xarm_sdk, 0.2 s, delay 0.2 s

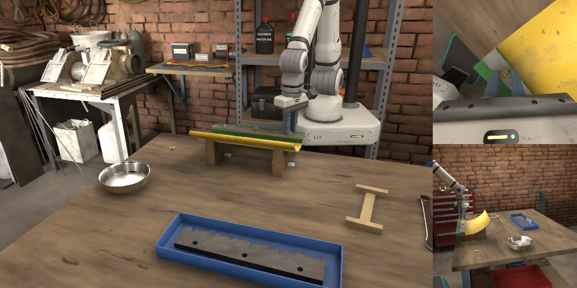R 401 -192 97, 0 0 -100, 62 -78 0, 18. Base. Camera 1416 -352 529, -90 -7 -43, -6 100 -4
arm.set_servo_cartesian([401.3, -191.6, 97.1, -179.8, 0.2, 38.6])
arm.set_gripper_position(141)
base.move(0.0, 0.0, 0.0)

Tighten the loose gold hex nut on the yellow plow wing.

arm.set_servo_cartesian([401.5, -191.5, 96.9, -179.8, 0.2, 38.1])
arm.set_gripper_position(257)
base.move(0.1, 0.0, 0.0)
